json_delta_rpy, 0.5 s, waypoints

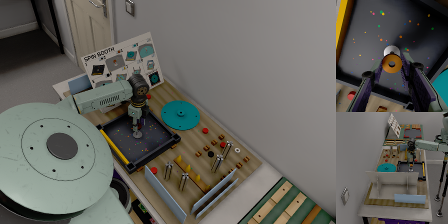R 541 291 101, 0 0 -100, 90 44 0, 35. Base. Camera 108 -318 1023, 48 47 -74, 77 -63 9

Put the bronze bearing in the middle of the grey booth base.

{"arm": {"position": {"x": -0.6, "y": -0.7, "z": -17.4}, "rotation": {"roll": 0.0, "pitch": 0.0, "yaw": -0.2}, "grip": 0.22}, "base": {"forward": 0.0, "left": 0.1, "turn_left": 0.0}}
